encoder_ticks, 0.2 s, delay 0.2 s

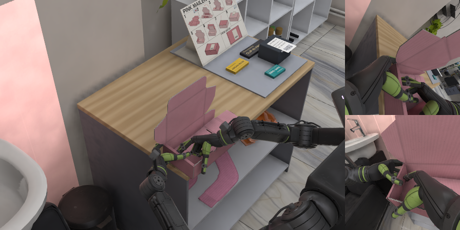R joints 52 9 -54 98 34 -62 80, 511 146 42, -5 74 -67, 100 7 -1, 96, tips 12 -13 123, 21 108 123, 6 106 125, -10 40 66, -22 39 60. L joints 37 37 -23 84 103 -52 37, 576 145 72, -9 -98 -15, -98 6 17, 96, tips 14 8 123, 24 -101 126, 6 -106 125, -10 -40 67, -22 -39 60. Torso joints 250. Base. Camera -188 911 1175, 54 -53 -66, -71 -71 -1
2636,2154,1431,3159,2439,1345,2957,96,12,-13,123,21,108,123,6,106,125,-10,40,66,-22,39,60,2465,2469,1789,3005,3215,1459,2467,96,14,8,123,24,-101,126,6,-106,125,-10,-40,67,-22,-39,60,250,0,0,2048

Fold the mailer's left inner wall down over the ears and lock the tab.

2640,2150,1429,3152,2446,1355,2946,86,16,-3,125,25,104,125,6,106,125,-10,40,66,-21,39,60,2458,2467,1787,3017,3216,1464,2473,94,15,8,123,22,-94,128,6,-106,125,-9,-40,65,-21,-39,60,250,0,0,2048
